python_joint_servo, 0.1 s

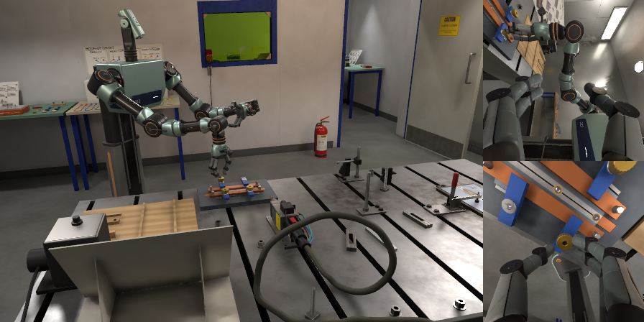R joints 46 -13 52 -9 -99 114, 632 -116 91, 0 0 -100, -28 -96 0, 27, tips 0 -22 145, 12 21 146, -12 23 147. L joints 30 19 74 107 -99 100, 546 145 295, -6 -100 -4, -7 -3 100, 64, tips 0 41 146, 12 -40 147, -12 -40 147. Torso joints 774. Base. Camera 1455 -1427 707, -45 83 -34, 88 47 -4
right.servo_j([0.803, -0.227, 0.912, -0.158, -1.721, 1.997])
right.gripper.move(0.027)
right.move_thumb(0.000, -0.022, 0.145)
right.move_index(0.012, 0.021, 0.146)
right.move_middle(-0.012, 0.023, 0.147)
left.servo_j([0.519, 0.327, 1.296, 1.863, -1.729, 1.751])
left.gripper.move(0.064)
left.move_thumb(0.000, 0.041, 0.146)
left.move_index(0.012, -0.040, 0.147)
left.move_middle(-0.012, -0.040, 0.147)
torso.move(0.774)
base.move(0.000, 0.000, 0.000)

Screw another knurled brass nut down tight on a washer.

right.servo_j([0.808, -0.227, 0.926, -0.158, -1.741, 1.994])
right.gripper.move(0.041)
right.move_thumb(0.000, -0.030, 0.145)
right.move_index(0.012, 0.029, 0.146)
right.move_middle(-0.012, 0.029, 0.147)
left.servo_j([0.520, 0.326, 1.293, 1.862, -1.730, 1.751])
left.move_thumb(0.000, 0.041, 0.145)
